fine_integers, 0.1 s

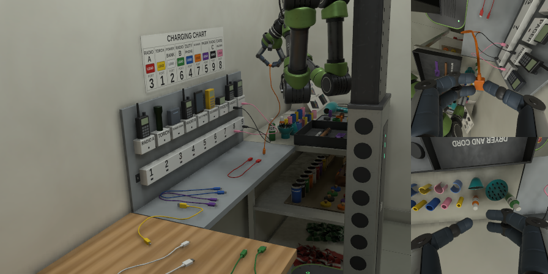R 338 -490 218, 23 1 -97, 0 100 1, 21, tips 0 -19 129, 12 19 131, -12 19 131. L 326 -138 416, 16 -24 -96, 98 17 12, 11, tips 0 14 129, 12 -15 130, -12 -13 131. Base. Camera -357 1669 646, 48 -83 -27, -87 -48 -6
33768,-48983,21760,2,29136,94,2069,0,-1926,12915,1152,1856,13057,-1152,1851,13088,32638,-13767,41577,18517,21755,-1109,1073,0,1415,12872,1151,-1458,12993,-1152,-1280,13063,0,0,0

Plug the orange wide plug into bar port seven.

33782,-48915,21784,-1,29134,84,2090,0,-1902,12930,1151,1882,13046,-1152,1854,13080,31573,-14575,33607,16882,23998,-1501,0,0,740,12559,1152,-765,12605,-1151,-772,12764,2,3,0
